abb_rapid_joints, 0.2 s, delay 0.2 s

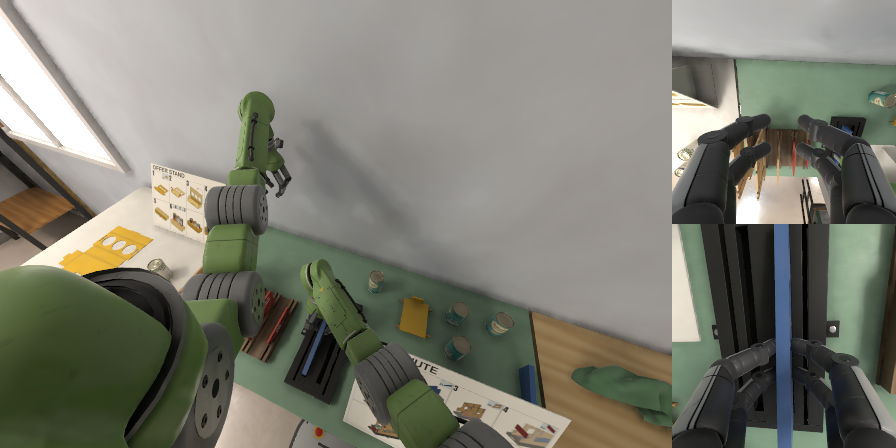R joints -51 31 14 37 146 111 106, 384 184 51, -13 -11 -99, 2 99 -11, 8, tips 18 -11 146, 18 13 146, -18 14 146, -18 -10 146. L joints 26 52 42 16 54 -140 119, 624 458 374, 0 0 -100, 1 -100 0, 29, tips 18 22 146, 18 -23 146, -18 -23 146, -18 23 146. Torso joints 833. Base. Camera 109 33 880, 64 25 -73, 37 -93 0
T_ROB_R: MoveAbsJ [-50.5,30.6,14.1,36.9,146.0,111.0,106.0], vmax, fine, tool0;
T_ROB_R: g_MoveTo 8.2;
T_ROB_R: Set_thumb [18.4,-11.2,145.9];
T_ROB_R: Set_index [18.4,12.9,145.8];
T_ROB_R: Set_middle [-18.4,13.8,145.8];
T_ROB_R: Set_ring [-18.4,-10.2,146.2];
T_ROB_L: MoveAbsJ [25.6,51.8,41.8,15.6,54.0,-139.9,118.8], vmax, fine, tool0;
T_ROB_L: g_MoveTo 29.0;
T_ROB_L: Set_thumb [18.4,22.3,146.5];
T_ROB_L: Set_index [18.4,-22.7,146.1];
T_ROB_L: Set_middle [-18.4,-22.7,146.1];
T_ROB_L: Set_ring [-18.4,22.7,146.1];
Set_torso [833.0];
Set_base [0.0,0.0,0.0];

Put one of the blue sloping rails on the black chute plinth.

T_ROB_R: MoveAbsJ [-50.2,33.8,11.3,34.0,148.4,109.5,105.9], vmax, fine, tool0;
T_ROB_R: g_MoveTo 0.0;
T_ROB_R: Set_thumb [18.4,4.6,138.2];
T_ROB_R: Set_index [18.4,-12.1,132.6];
T_ROB_R: Set_middle [-18.4,-11.8,132.2];
T_ROB_R: Set_ring [-18.4,14.1,133.2];
T_ROB_L: MoveAbsJ [25.6,51.7,41.9,15.6,54.0,-140.0,118.8], vmax, fine, tool0;
T_ROB_L: g_MoveTo 29.4;
T_ROB_L: Set_thumb [18.4,22.9,145.9];
T_ROB_L: Set_index [18.4,-23.0,146.2];
T_ROB_L: Set_middle [-18.4,-23.0,146.2];
T_ROB_L: Set_ring [-18.4,23.0,146.2];
Set_base [0.1,0.0,0.0];
